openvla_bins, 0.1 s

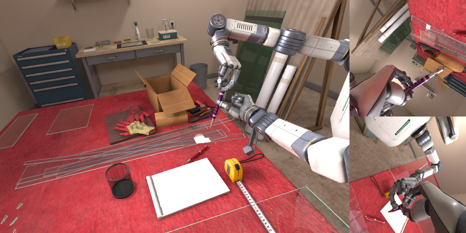R 178 -107 680, -21 90 37, 54 42 -73, 9, tips 14 34 124, 24 59 126, 6 57 125, -10 43 56, -22 41 51. L 171 -54 696, -76 -40 52, -61 15 -78, 10, tips 14 -34 124, 24 -59 125, 6 -60 125, -10 -43 56, -22 -42 51. Camera 579, -9 -85 -53

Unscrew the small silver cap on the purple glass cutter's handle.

128 128 128 128 128 128 57 129 125 128 128 131 128 128 132 128 128 126 131 128 128 130 128 128 128 128 128 128 0 128 128 128 128 128 128 128 128 128 128 128 128 128 128 128
